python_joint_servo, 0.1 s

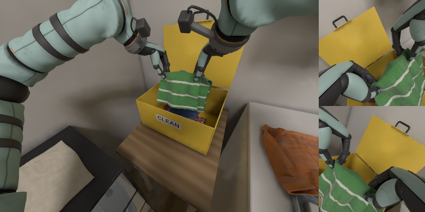R joints 144 49 -89 94 118 -80 107, 550 38 333, 1 28 -96, 100 2 1, 1, tips 14 36 103, 18 49 105, 3 51 104. L joints 123 77 -70 102 125 -83 72, 561 141 333, -5 -26 -96, -97 25 -2, 1, tips 14 -35 103, 18 -48 105, 4 -49 104. Torso joints 120. Base. Head 20 22. Camera 241 32 473, 72 32 -62, 32 -94 -10
right.servo_j([2.511, 0.852, -1.559, 1.640, 2.053, -1.396, 1.871])
right.gripper.move(0.001)
right.move_thumb(0.014, 0.036, 0.103)
right.move_index(0.018, 0.049, 0.105)
right.move_middle(0.003, 0.051, 0.104)
left.servo_j([2.149, 1.343, -1.230, 1.774, 2.177, -1.440, 1.257])
left.gripper.move(0.001)
left.move_thumb(0.014, -0.035, 0.103)
left.move_index(0.018, -0.048, 0.105)
left.move_middle(0.004, -0.049, 0.104)
torso.move(0.120)
base.move(0.000, 0.000, 0.000)
head.move(0.348, 0.383)

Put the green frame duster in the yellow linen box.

right.servo_j([2.501, 0.790, -1.571, 1.530, 2.092, -1.426, 1.861])
right.gripper.move(0.000)
right.move_thumb(0.015, 0.046, 0.098)
right.move_index(0.017, 0.041, 0.101)
right.move_middle(0.003, 0.048, 0.103)
left.servo_j([2.125, 1.287, -1.226, 1.634, 2.244, -1.483, 1.132])
left.gripper.move(0.000)
left.move_thumb(0.015, -0.047, 0.098)
left.move_index(0.017, -0.039, 0.101)
left.move_middle(0.004, -0.047, 0.103)
head.move(0.346, 0.383)
